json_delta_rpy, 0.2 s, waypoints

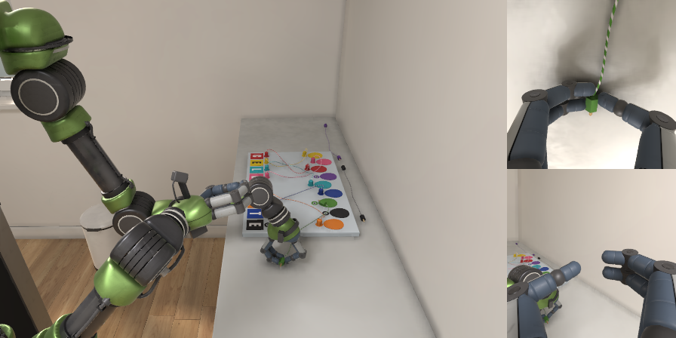R 518 36 1245, 82 55 13, 49 -81 32, 25, tips 0 -22 129, 12 21 130, -12 21 131. L 606 224 863, -3 -5 -100, 96 -28 -2, 7, tips 0 15 129, 12 -4 131, -12 -13 131. Base. Camera 557 -569 1629, -3 87 -50, 100 2 -3

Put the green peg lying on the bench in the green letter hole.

{"right": {"position": {"x": -0.3, "y": -0.1, "z": 0.1}, "rotation": {"roll": -0.1, "pitch": 0.0, "yaw": 0.0}, "thumb": {"thumb_x": 0.0, "thumb_y": -0.4, "thumb_z": -0.4}, "index": {"index_x": 0.0, "index_y": 0.1, "index_z": -0.1}, "middle": {"middle_x": 0.0, "middle_y": -0.3, "middle_z": -0.1}}, "left": {"position": {"x": 4.5, "y": 7.9, "z": 17.1}, "rotation": {"roll": 1.3, "pitch": -2.3, "yaw": -2.5}, "grip": 0.00, "thumb": {"thumb_x": 0.0, "thumb_y": -3.3, "thumb_z": -1.7}, "index": {"index_x": 0.0, "index_y": 2.6, "index_z": -1.2}, "middle": {"middle_x": 0.0, "middle_y": 2.9, "middle_z": -1.0}}}
